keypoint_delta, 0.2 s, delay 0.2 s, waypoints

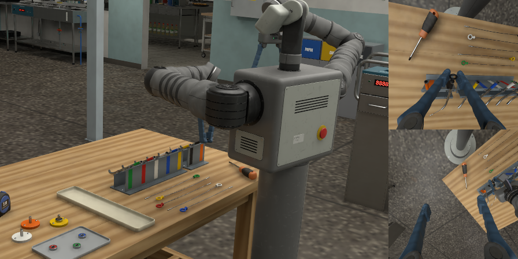R 309 346 2047, 0 100 0, -91 0 -41, 124. L 79 601 1956, 1 98 -20, -66 -15 -74, 16. Camera 733, 2 28 96, 100 -6 0

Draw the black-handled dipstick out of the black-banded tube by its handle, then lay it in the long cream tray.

R499500500501499501502501499 L509493493504501504497499496
